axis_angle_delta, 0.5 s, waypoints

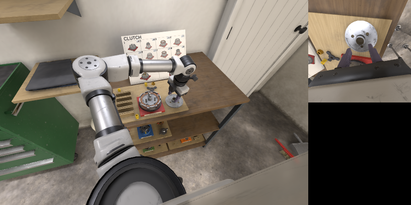R 664 -264 63, 14 8 -99, -96 -25 -15, 50. Camera 243 -22 582, 61 -18 -77, -29 -96 0

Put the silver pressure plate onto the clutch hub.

position: 0.3 -1.1 -0.5; rotation: -0.45 0.84 -0.30 9.8
